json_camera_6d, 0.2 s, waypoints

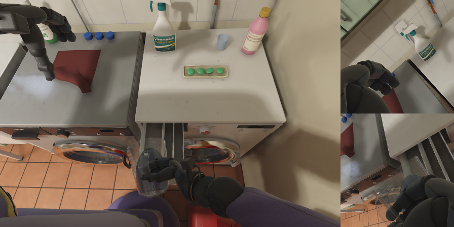R -58 156 445, -95 25 18, 11 -27 96, 3, tips 17 34 105, 26 53 107, 7 53 107. L -219 -117 341, 5 47 88, -2 88 -47, 83, tips 17 11 104, 26 -92 107, 7 -92 107. Camera 634, -5 -47 -88
{"right": {"position": [-0.058, 0.156, 0.445], "rotation": [-0.290, -0.929, -0.230, 0.106, -0.270, 0.957], "gripper": 0.003, "thumb": [0.017, 0.034, 0.105], "index": [0.026, 0.053, 0.107], "middle": [0.007, 0.053, 0.107]}, "left": {"position": [-0.219, -0.117, 0.341], "rotation": [0.999, -0.002, -0.052, -0.023, 0.884, -0.467], "gripper": 0.083, "thumb": [0.017, 0.011, 0.104], "index": [0.026, -0.092, 0.107], "middle": [0.007, -0.092, 0.107]}}

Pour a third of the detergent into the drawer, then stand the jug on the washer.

{"right": {"position": [-0.061, 0.146, 0.447], "rotation": [-0.291, -0.943, -0.160, 0.126, -0.204, 0.971], "gripper": 0.000, "thumb": [0.019, 0.062, 0.091], "index": [0.026, 0.032, 0.096], "middle": [0.007, 0.041, 0.102]}, "left": {"position": [-0.219, -0.117, 0.341], "rotation": [0.999, -0.002, -0.053, -0.023, 0.885, -0.466], "gripper": 0.083, "thumb": [0.017, 0.011, 0.104], "index": [0.026, -0.092, 0.107], "middle": [0.007, -0.092, 0.107]}}
